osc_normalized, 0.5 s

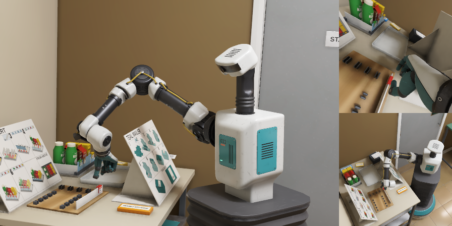R 337 -472 937, 9 -14 -99, -77 -64 2, 20, tips 16 23 107, 17 71 108, 6 44 74, -10 40 66, -21 39 60. Base. Camera 1130 1158 1470, -56 -82 -14, -83 56 5

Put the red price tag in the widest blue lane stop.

[-0.005, 0.022, -0.009, -0.003, -0.004, 0.000, 0.59, 0.000, 0.000, 0.000, 0.000, 0.000, 0.000, 0.000, 0.000, 0.000, 0.000, 0.000, 0.000, 0.000, 0.000, 0.000, 0.000, 0.000, 0.000]
